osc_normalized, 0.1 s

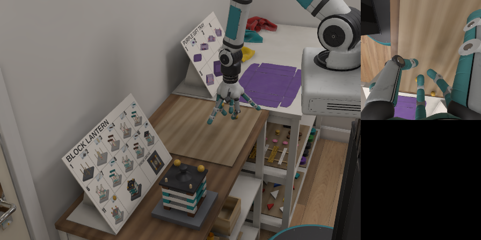R 420 -175 94, 0 1 -100, 60 -80 -1, 30, tips 0 -23 147, 113 -37 129, 13 19 147, -14 18 146, -110 -35 132. Base. Camera 230 1394 1074, 21 -82 -54, -98 -22 -5

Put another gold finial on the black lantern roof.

[-0.015, -0.140, -0.043, 0.002, 0.005, -0.018, 0.62, 0.000, 0.000, 0.000, 0.000, 0.000, 0.000, 0.000, 0.000, 0.000, 0.000, 0.000, 0.000, 0.000, 0.000, 0.000, 0.000, 0.000, 0.000]
